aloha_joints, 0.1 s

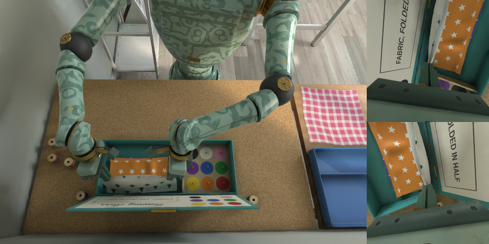R joints 85 25 -70 55 -126 79 -102, 713 -183 110, 35 28 -89, 89 21 41, 2. L joints 91 11 -86 67 -141 81 -43, 666 21 112, 44 -12 -89, -89 -20 -41, 2. Torso joints 276. Base. Camera 757 63 842, -37 -5 -93, -21 98 3
[1.593, 0.185, -1.505, 1.176, -2.460, 1.418, -0.750, 0.02, 1.491, 0.431, -1.223, 0.953, -2.198, 1.382, -1.779, 0.02, 0.276, 0.000, 0.000, 0.000]

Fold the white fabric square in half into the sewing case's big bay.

[1.559, 0.199, -1.488, 1.223, -2.491, 1.434, -0.728, 0.03, 1.465, 0.464, -1.229, 1.016, -2.201, 1.387, -1.750, 0.05, 0.276, 0.000, 0.000, 0.000]
